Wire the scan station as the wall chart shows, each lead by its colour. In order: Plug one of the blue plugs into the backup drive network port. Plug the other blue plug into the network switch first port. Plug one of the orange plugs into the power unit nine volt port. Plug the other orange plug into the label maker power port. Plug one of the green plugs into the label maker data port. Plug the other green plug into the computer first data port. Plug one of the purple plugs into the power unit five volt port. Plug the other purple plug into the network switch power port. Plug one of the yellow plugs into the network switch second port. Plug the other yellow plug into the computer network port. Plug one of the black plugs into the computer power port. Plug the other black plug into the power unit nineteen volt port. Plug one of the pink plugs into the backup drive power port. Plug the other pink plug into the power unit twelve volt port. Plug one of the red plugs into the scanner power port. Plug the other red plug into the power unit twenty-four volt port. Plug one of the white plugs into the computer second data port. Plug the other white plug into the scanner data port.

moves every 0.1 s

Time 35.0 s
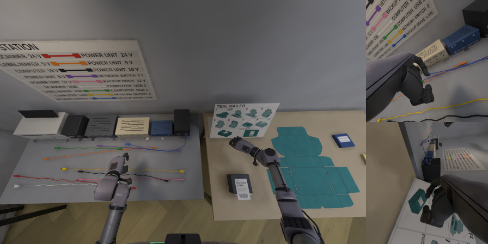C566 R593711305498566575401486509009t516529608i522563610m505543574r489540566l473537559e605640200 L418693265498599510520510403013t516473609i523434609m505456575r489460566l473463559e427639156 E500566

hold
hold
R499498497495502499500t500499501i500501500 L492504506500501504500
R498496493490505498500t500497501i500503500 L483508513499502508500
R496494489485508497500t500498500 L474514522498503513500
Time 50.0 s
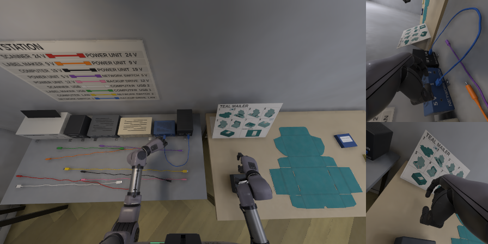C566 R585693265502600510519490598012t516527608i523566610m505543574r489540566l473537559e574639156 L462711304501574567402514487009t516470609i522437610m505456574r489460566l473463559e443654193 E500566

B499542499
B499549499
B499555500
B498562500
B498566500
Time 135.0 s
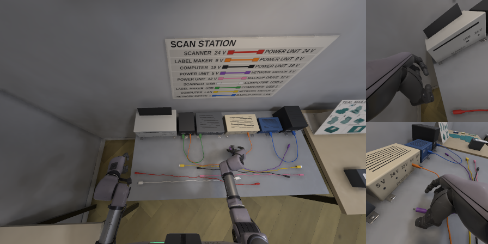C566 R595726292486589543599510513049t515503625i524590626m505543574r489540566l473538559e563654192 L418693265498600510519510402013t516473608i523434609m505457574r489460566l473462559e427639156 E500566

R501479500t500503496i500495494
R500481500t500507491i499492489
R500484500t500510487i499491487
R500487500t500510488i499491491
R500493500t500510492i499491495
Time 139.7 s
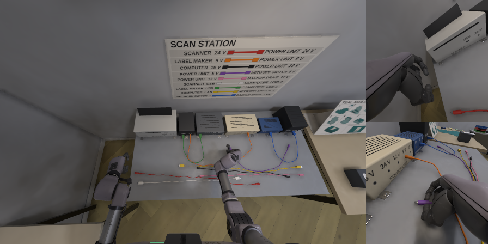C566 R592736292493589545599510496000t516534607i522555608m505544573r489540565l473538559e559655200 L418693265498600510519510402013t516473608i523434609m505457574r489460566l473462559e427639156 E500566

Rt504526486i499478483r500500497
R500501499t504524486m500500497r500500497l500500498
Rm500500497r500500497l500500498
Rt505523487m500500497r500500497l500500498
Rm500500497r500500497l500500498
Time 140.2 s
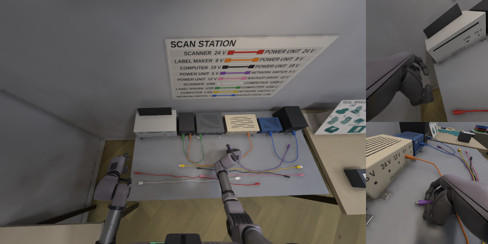C566 R592736292493589545599510496000t513536607i522554608m505544568r489540561l473538555e559655200 L418693265498600510519510402013t516473608i523434609m505457574r489460566l473462559e427639156 E500566

hold
R500501498t506523487i498479485m500500497r500501497l500501498
R500495498
R500488500i498479484m500500497r500501498l500501498
R501478507500498500500i499480485m500501498r500501498
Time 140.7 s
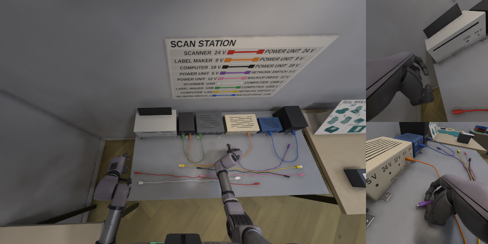C566 R592732292493589545599510497000t510537607i521553609m505544564r488541557l473539552e558655199 L418693265498600509519510402013t516473608i523434609m505457574r489460566l473462559e427639156 E500566

R503473514500495500500t508518491i499483489m500501498l500501498
R505474520499492500500t508513494i499487492m500501498r500501498
R505478523499491500500t507511496i499489494m500501498r500501499l500501499
R504483523500492500500t507511495m500501499l500501499
R503489518500494500500l500501500
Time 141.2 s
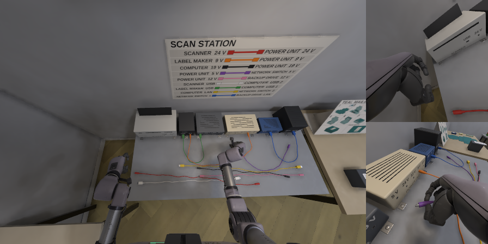C566 R594721303487589543599510509000t511536608i521554610m505546561r488543555l472540550e561655201 L418693265498600510519510402013t516473608i523434609m505457574r489460566l473462559e427639156 E500566

R502495509500496500500
hold
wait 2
Rm500499501r500500501
hold
hold
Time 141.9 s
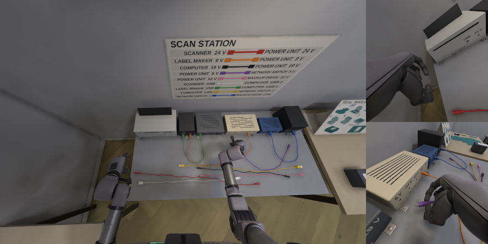C566 R594720304486589543599510512000t511536608i521554610m505545562r488543556l472541551e562655203 L418693265498600510519510402013t516473608i523434609m505457574r489460566l473462559e427639156 E500566

R499501501500503500500
R499502502501506500500
R498503504501509501500
R498504504501510501500
R497505505501512500500
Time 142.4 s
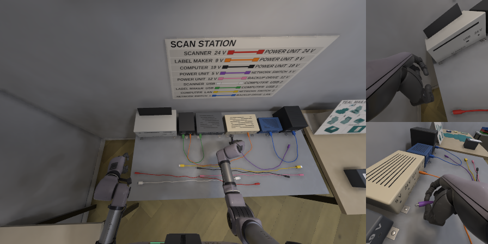C566 R594722305490589545599511501000t511536608i521554610m505545562r488543556l472541551e560655206 L418693265498600510519510402013t516473608i523434609m505457574r489460566l473462559e427639156 E500566

R496505506501513500500
R496506507501515501500
R497506508501515501500
R496506508501515500500
R496505507501514500500t504512494
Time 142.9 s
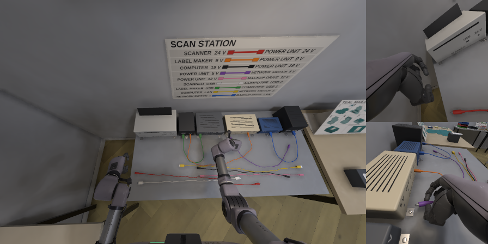C566 R592725309503588548596511474000t511536608i521554610m505545562r488543556l472541551e555654216 L418693265498600510519510402013t516473608i523434609m505457574r489460566l473462559e427639156 E500566

R497504507501513500500
R498504507501511500500
R497504507501509500500
R497503507501507500500
R499502507500506500500
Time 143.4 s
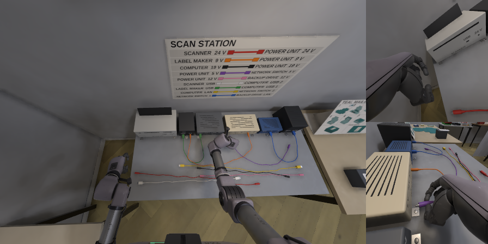C566 R591727312510587549591512460000t511536608i521554610m505545562r488543556l472541551e553651225 L418693265498600510519510402013t516473608i523434609m505457574r489460566l473462559e427639156 E500566

R500501507500504500500
R500500507
R499500505
R499500505
R499500505
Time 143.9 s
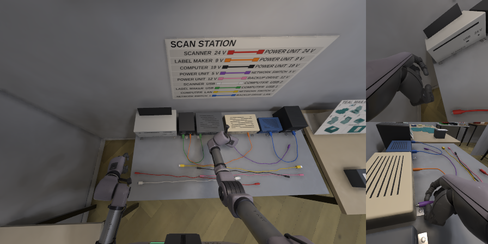C566 R591727316512587548589512456000t511536608i521554610m505545562r488543556l472541551e553650230 L418693265498600510519510402013t516473608i523434609m505457574r489460566l473462559e427639156 E500566

R500500504
R500499504t505513493i499488492
Rt506516492i499486490
R499499504t506518490i498484488
R499499505t507520489i499482487
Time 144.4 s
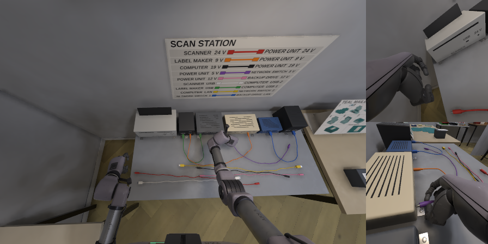C566 R591727316512587548589512456000t509538607i521554609m505545562r488543556l472541551e553649232 L418693265498600509519510402013t516473608i523434609m505457574r489460566l473462559e427639156 E500566

Rt508521487i498480484
Rt509522486i498478482
R499499502t511521487
Rt512518490i499482486m500501500r500500499
R500500500t512514494i499486490m500501499r500501498l500501499
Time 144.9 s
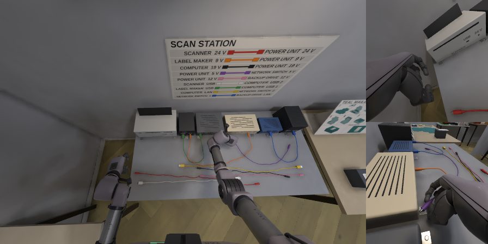C566 R591727317512587549589512456000t505540605i521551609m505545562r488543556l472541551e553649232 L418693265498600510519510402013t516473608i523434609m505457574r489460566l473462559e427639156 E500566

Rt511510497i499490494
Ri499489493r500501500
Rr500500501l500499501
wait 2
Rt511513494i499487491m500499501
R500500500t512517491i499483488
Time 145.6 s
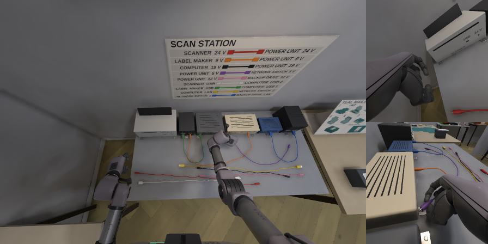C566 R591727317512587548589512457000t506539607i521552610m505545562r488544555l472540551e553649232 L418693265498600509519510402013t516473608i523434609m505457574r489460566l473462559e427639156 E500566

R501500497t512519489i499481486
R501500494
R502501491t511515493i499486490m500501499l500500499
R501501492t511512495i499489492m500501500
hold
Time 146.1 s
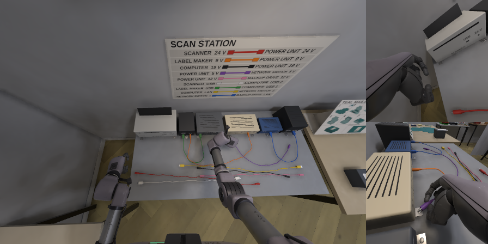C566 R591727314512587548589512456000t507538608i521552610m505545562r488544555l472540550e553650229 L418693265498600509519510402013t516473608i523434609m505457574r489460566l473462559e427639156 E500566

Rl500500501
R500500500
hold
hold
hold
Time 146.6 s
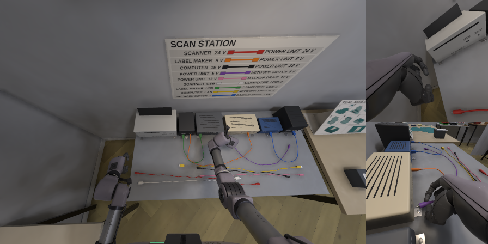C566 R591727314512587549589512456000t509537609i521553611m505546562r488544555l472540551e553650229 L418693265498600510519510402013t516473608i523434609m505457574r489460566l473462559e427639156 E500566

R500497491
R501495480t507514493i499487491
R501497470
R501499467t507515492i499486490
R501501467
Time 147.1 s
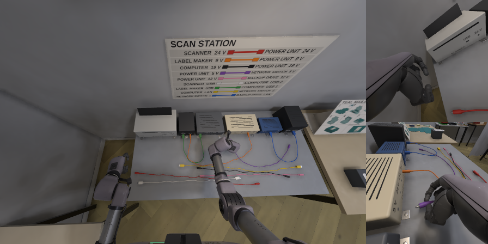C566 R592725304512587548589512456000t509537609i521553611m505546562r488544555l472540551e552653216 L418693265498600509519510402013t516473608i523434609m505457574r489460566l473462559e427639156 E500566

R501504469t506514493i499487491
R501504474
R501503480t505510495i499490493
R500502490t502503499i500496498
R500501496t501500500i500501500
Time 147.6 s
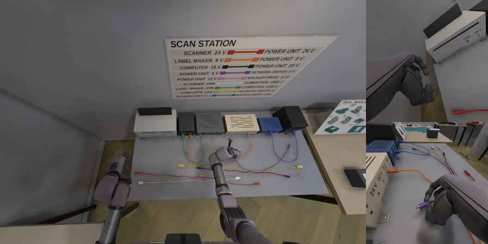C566 R592727292512587548589512456000t508537609i521553611m505546562r488544555l472540551e552654205 L418693265498600509519510402013t516473608i523434609m505457574r489460566l473462559e427639156 E500566

R500500500t500499500
Ri500501500
Rt501499499
Rt501497499i500502499
Rt503493500i501508498m500499503r500498503l500499502
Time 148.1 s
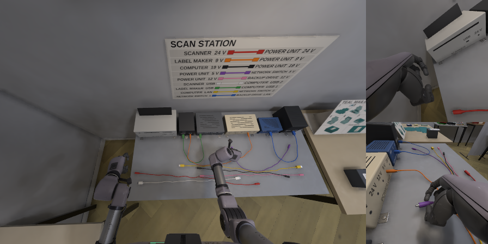C566 R592727292512587549589512456001t509534608i522556611m505546562r488544555l472540551e552655205 L418693265498600510519510402013t516473608i523434609m505457574r489460566l473462559e427639156 E500566

Rt505491500i501511499m500499506r500499505l500499504
Rt504490501i501511499r500499505l500499504
Rt503491500i501509500m500500506r500499505l500499505
Rt502491500i501509500m500500505r500499505
Rt502490503i501510501m500499505r500499504l500499503
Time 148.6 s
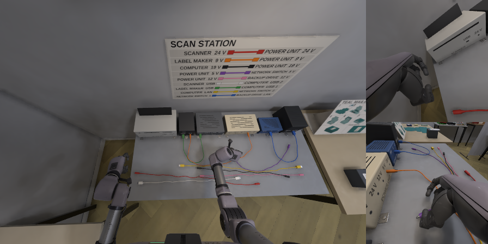C566 R592727292512587549589512456023t514520609i523571610m505544571r489541563l473539557e552655205 L418693265498600510519510402013t516473608i523434609m505457574r489460566l473462559e427639156 E500566

Rt501490507i501510505r500499503l500499502
Rt500489512i500507509
Rt500489512i501510513m500500501
Ri501508510
Rt500497503
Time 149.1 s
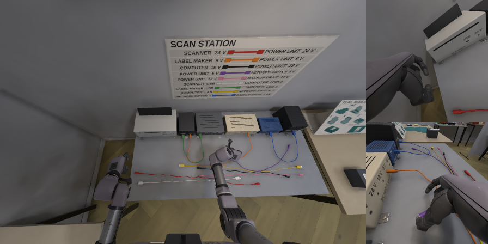C566 R592727292512587549589512456048t515503623i524588624m505544574r489540566l473538559e552655205 L418693265498600510519510402013t516473608i523434609m505457574r489460566l473462559e427639156 E500566

hold
hold
hold
hold
R500499500
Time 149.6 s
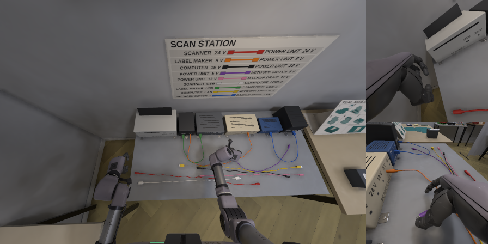C566 R592727292512587549589512456048t515503624i524589625m505544574r489540566l473538559e552655205 L418693265498600510519510402013t516473608i523434609m505457574r489460566l473462559e427639156 E500566

R500490500
R500482500t500502499i500498498
R500479500t500506493i500495493
R500481500t500509488i499492489
R500485500t500510486i499491487
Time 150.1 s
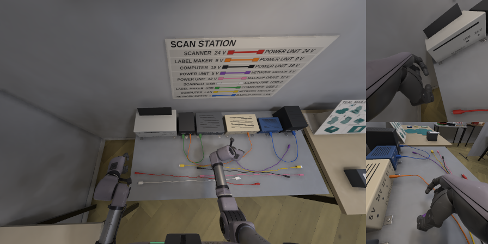C566 R592719292512587549589512457038t515510618i524583618m505544574r489540566l473538559e552655202 L418693265498600510519510402013t516473608i523434609m505457574r489460566l473462559e427639156 E500566

R500488500t500510491i499491492
R500492500t500510496i499491496
Rt500510499i499490499
Rt500505499i499494499
Ri499495500
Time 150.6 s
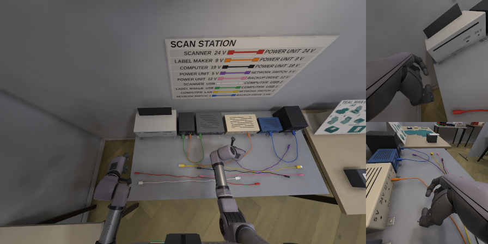C566 R592716292512587548589512456016t515524609i523568610m505544574r489540566l473538559e551655201 L418693265498600510519510402013t516473608i523434609m505457574r489460566l473462559e427639156 E500566

Ri500496500
Rt500501500
Rt500502500
Rt500504500
Rt500502499i500497499
